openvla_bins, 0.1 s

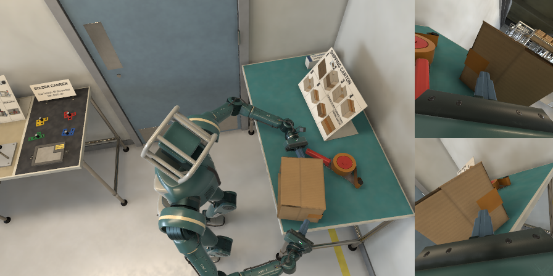R 443 379 1338, 52 -70 49, 84 53 -13, 0. L 480 114 1496, 29 86 -42, -94 17 -29, 0. Base. Camera 1468, -11 -52 -85

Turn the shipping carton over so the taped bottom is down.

129 124 130 128 126 128 1 128 131 125 128 127 129 0 128 128 128
